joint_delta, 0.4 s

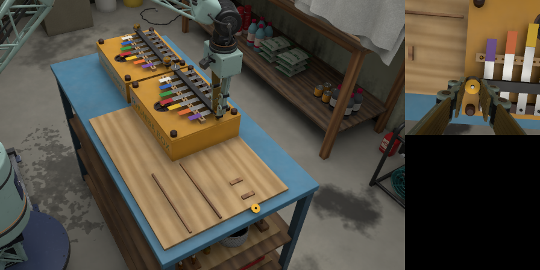R joints 20 39 80 0 62 163, 851 -302 182, 0 0 -100, 6 100 0, 28. Torso joints 17. Base. Camera 206 -1215 1072, 39 62 -68, 86 -51 3

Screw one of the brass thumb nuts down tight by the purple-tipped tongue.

R500500500500500500512 B500500500
